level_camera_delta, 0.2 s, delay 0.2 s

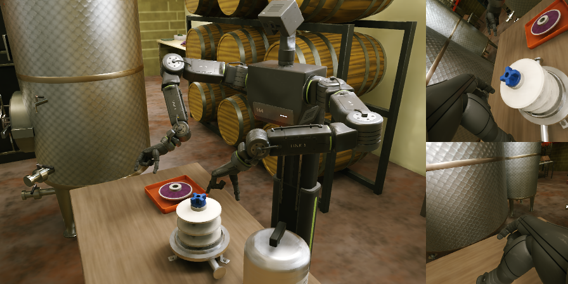R -261 568 1118, -22 68 -70, -95 0 30, 45, tips 12 0 105, 12 78 106, 5 37 62, -8 34 55, -18 32 50. L 21 535 883, -9 98 -17, 91 1 -41, 60, tips 13 10 103, 12 -88 104, 6 -36 62, -9 -34 56, -18 -33 50. Camera 802, 0 38 92, 100 1 0

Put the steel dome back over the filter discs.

R500500500500500500500t500500500i500501500m500500500r500500500l500500500 L593492421477505510501t500500500i500500500m500500500r500500500l500500500
